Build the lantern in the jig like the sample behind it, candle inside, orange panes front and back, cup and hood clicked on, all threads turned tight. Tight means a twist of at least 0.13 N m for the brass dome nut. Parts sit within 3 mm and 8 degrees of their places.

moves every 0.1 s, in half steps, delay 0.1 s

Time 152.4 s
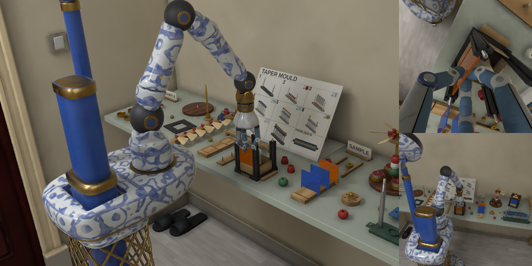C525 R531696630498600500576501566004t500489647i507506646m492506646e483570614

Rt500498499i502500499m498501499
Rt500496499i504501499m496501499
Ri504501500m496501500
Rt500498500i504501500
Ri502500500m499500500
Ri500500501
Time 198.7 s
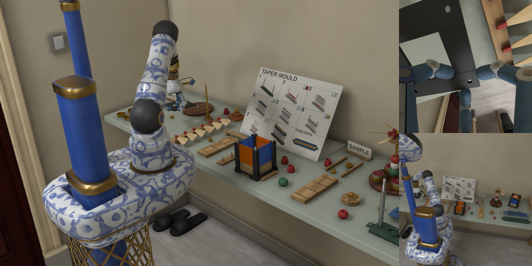C525 R462692734500600501474501403035t500474633i522512632m478512632e466589661

R562466413500538500500e513438430
R570482401499542501500e513444427
R573488395499544501500
R576490393500546500500
R576490393500546500500
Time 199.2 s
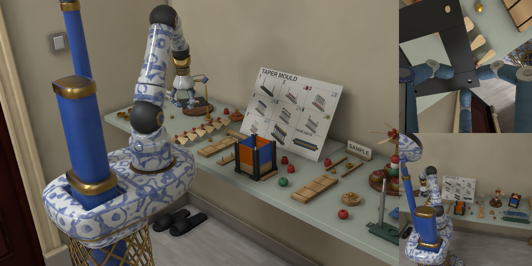C525 R478685710499600501442501418035t500474633i522512632m478512632e468574641

R576490393497544500500
R574490394497544500500
R574490394499546499500
R574488391500546500500
R576488393499544501500
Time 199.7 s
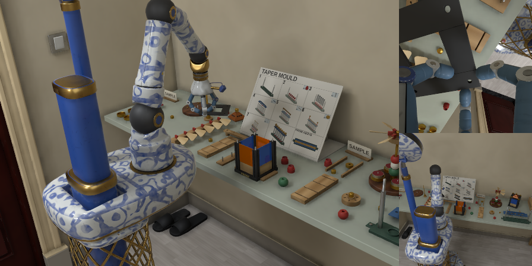C525 R497682681500600502414501449035t500474633i522512632m478512632e467567624

R576490393497544500500
R574490394499544499500t500510493m511492494
R571490396499544499500
R570490401499542499500
R560492414497536500500
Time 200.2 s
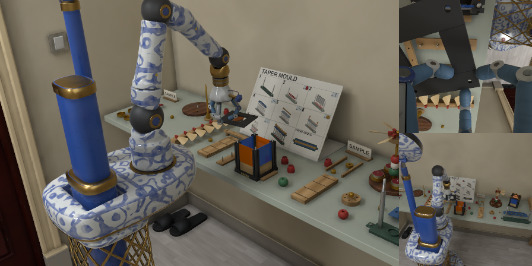C525 R515680653500600502401500487035t500474633i521512632m478512633e466564613

R548494431497528500500
R534496451499520499500
R523496469499514499500
R512498484
hold
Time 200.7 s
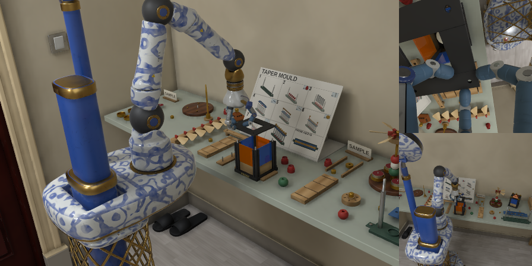C525 R524678638500600501400500508035t500474633i521512632m478512633e468564611

hold
hold
R499512501500500497500
R499528501500500494500i491493495m511492494
R500542500500498494500
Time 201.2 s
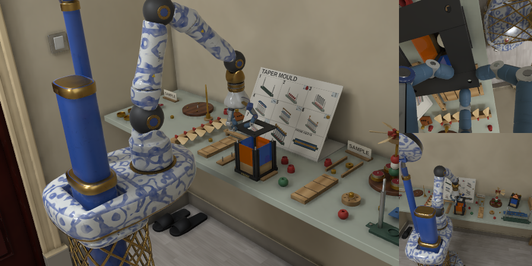C525 R524682638501600501400501508035t500474633i521512632m478512633e469565612

R500548500500498494500
R499542499500500494500
R497528500
R499518499500500497500
R500514500
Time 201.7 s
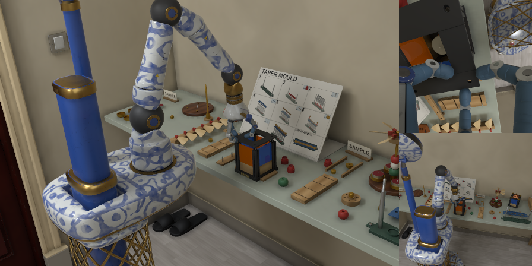C525 R524691638505600501400505507035t500473633i521512632m478512633e474566615

R501508501
R500502500
hold
hold
R500504500e500502508
R500510500t500508495i493495496m508494495
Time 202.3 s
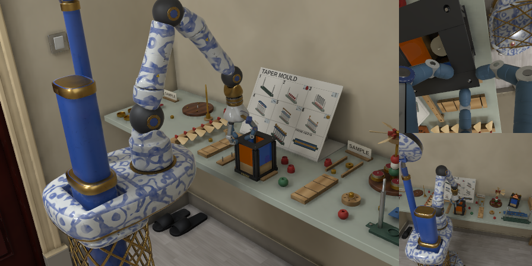C525 R524692638505600501400505507035t500473633i521512632m478511633e475567616

Rt500503499i498498499m503498499
Rt500499500i501500500m499500500
Rt500498500i501501500m499501500
Rt500498500i502502500m498501500
Rt500496500i504503500m495503500
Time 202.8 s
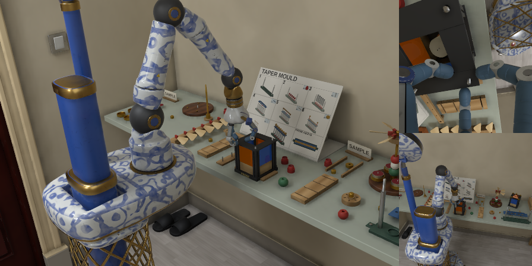C525 R524694638505600501400505507036t500472633i522512632m478512633e475567617

Ri504503500m495503500
Rt500498499
Ri502501500
Rm500501500
hold
hold
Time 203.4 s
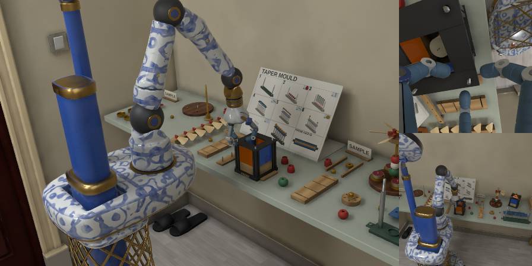C525 R524694638505600501400505507046t500469632i527515632m473515633e475567617

R500486500
R500472497t500502500i498499500m503499500
R500458492500508500500t500507500i493496500m508496500
R500452482501518501500t500510500i491495500m509495500
R501460465501532501500t500506500i496498500m505497499
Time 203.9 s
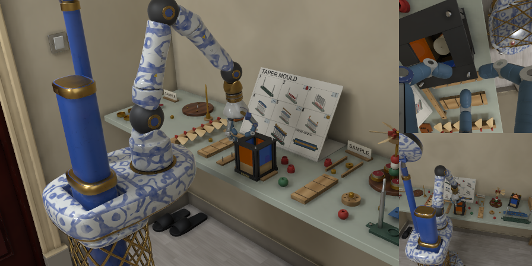C525 R524686636505600501401505513034t500475632i522512633m479512633e469565613

R500476446503546503500t500503500i496498500m504498499
R501494426501564504500t500502500m502499500
R501506411501578504500t500502500
R502512400503586503500t500500499i497498499m503498499
R500512395503590503500t500501500i499500500m500499500
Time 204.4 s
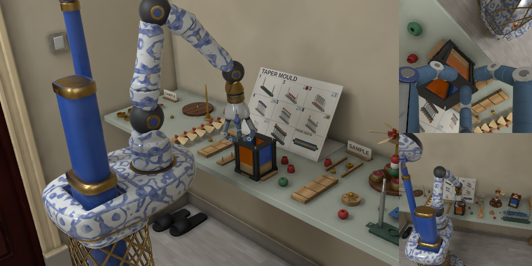C525 R524684616503600502426501567025t500479632i518510632m483510633e466563606

R501512392501594504500t500502499i497498498m503498498
R500512395500592506500t500501500i501500500m499500500
R500512398498588504500
R500512404498582504500t500500501i501501501
R500510419500570503500m499501501
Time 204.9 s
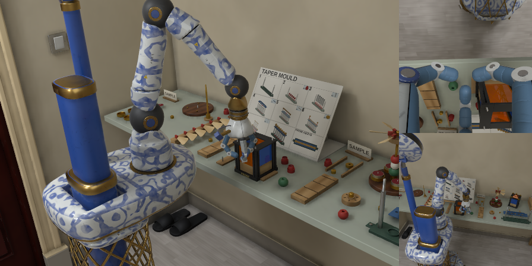C525 R523687590501600502499498600023t500480632i517510632m483509632e470564603

R501508435499556501500
R501506453499540501500
R500504470499528501500
R501502486
hold
